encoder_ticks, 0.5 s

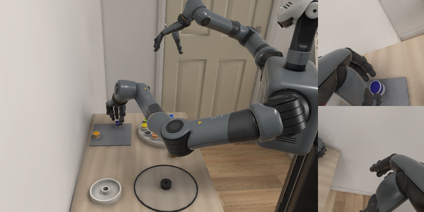R joints 60 88 -29 123 82 -85 51, 546 -265 318, 0 0 -100, 100 0 0, 96, tips 17 -13 122, 29 106 123, 6 107 125, -18 107 121. L joints 65 27 -59 74 56 -57 19, 700 -24 41, 0 0 -100, -79 62 0, 36, tips 17 -21 124, 26 -73 125, 6 -73 124, -13 -40 67. Torso joints 565. Base. Camera 233 921 666, 25 -85 -47, -95 -30 4
2725,3051,1717,3444,2980,1079,2626,96,17,-13,122,29,106,123,6,107,125,-18,107,121,2782,2357,1382,2890,2689,1402,2262,36,17,-21,124,26,-73,125,6,-73,124,-13,-40,67,565,0,0,2048

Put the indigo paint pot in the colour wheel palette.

2727,3051,1717,3444,2981,1077,2625,96,17,-13,122,29,106,124,6,107,125,-18,107,121,2780,2358,1358,2883,2690,1427,2268,36,17,-21,124,26,-73,125,6,-73,124,-13,-40,66,564,0,0,2048
